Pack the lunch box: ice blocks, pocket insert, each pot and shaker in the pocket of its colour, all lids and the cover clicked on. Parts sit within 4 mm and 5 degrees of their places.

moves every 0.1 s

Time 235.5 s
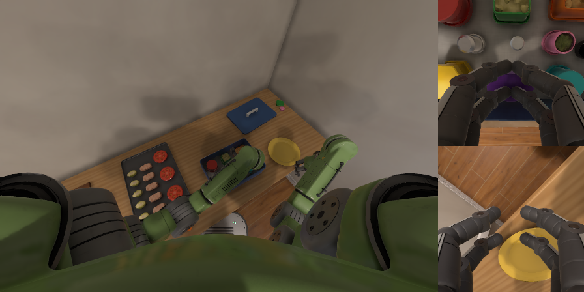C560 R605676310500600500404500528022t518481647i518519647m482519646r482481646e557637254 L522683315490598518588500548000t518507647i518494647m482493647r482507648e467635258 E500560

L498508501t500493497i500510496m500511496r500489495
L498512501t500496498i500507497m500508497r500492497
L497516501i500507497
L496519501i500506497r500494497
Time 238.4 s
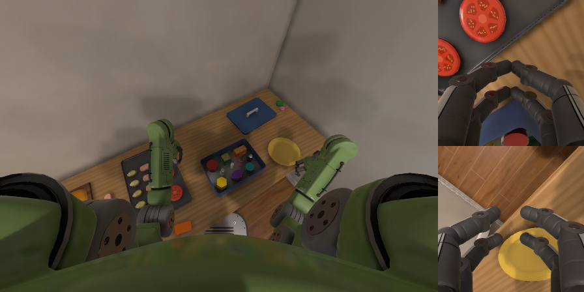C560 R605676310500600500404500528022t518481647i518519647m482519646r482481646e557637254 L441676329498600500514500599000t518506647i518494647m482494647r482506647e449633255 E500560

L450499494500487499500m500506497
L462499495500491499500
L475499497500495500500t500497498i500506498r500494497
L488499498500497500500
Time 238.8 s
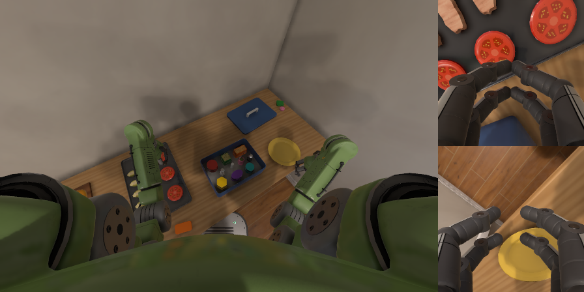C560 R605676310500600500404500528022t518481647i518519647m482519646r482481646e557637254 L425676328501600500500500600000t518506647i518494647m482494647r482506647e447633256 E500560

L496499499
Li500505497m500505497
Lr500495497
Li500504498m500505498
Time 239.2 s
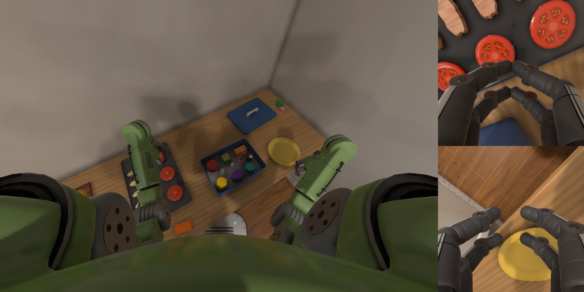C560 R605676310500600500404500528022t518481647i518519647m482519646r482481646e557637254 L424676328501600500499500600000t518507646i518494646m482494646r482506646e446633256 E500560

Lm500505498r500495498
B500498502
Lt500497498r500495498 B500493507
B499486514
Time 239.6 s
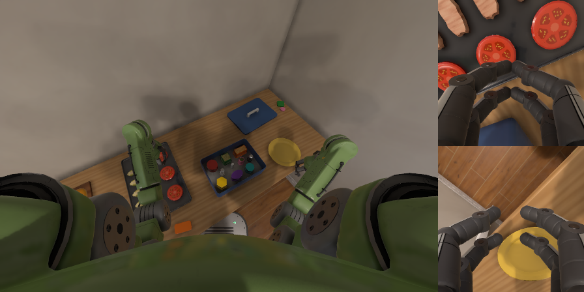C560 R605676310500600500404500528022t518481647i518519647m482519646r482481646e558637253 L425676328501600500499500600000t518507646i518494646m482494646r482506646e447633257 E500560

B499478522
B499471530
Lt500497499 B500463538
Lm500504498 B500457544
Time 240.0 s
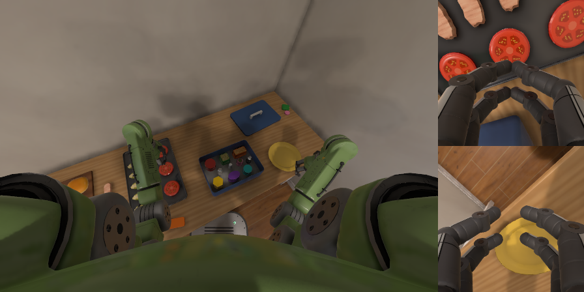C560 R605676310500600500404500528022t518481647i518519647m482519646r482481646e556637253 L425676328501600500499500600000t518507646i518494646m482494646r482506646e445633258 E500560

Li500504498r500496498 B500451550
B500447556
B501442561
B502438565
